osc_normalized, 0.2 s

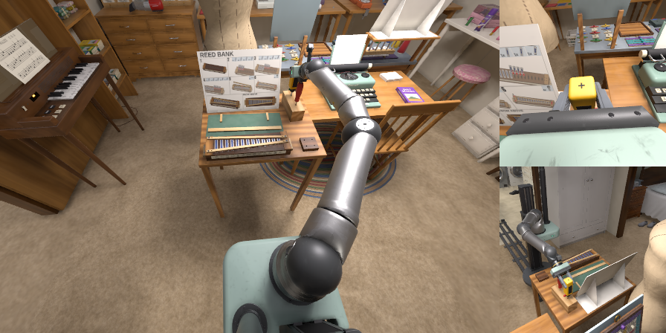R 903 -180 962, 87 5 -49, 6 -100 1, 42. Camera 4 143 1447, 57 -5 -82, -10 -100 0

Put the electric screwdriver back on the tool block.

[0.002, 0.000, -0.010, 0.000, 0.000, 0.000, 0.55]
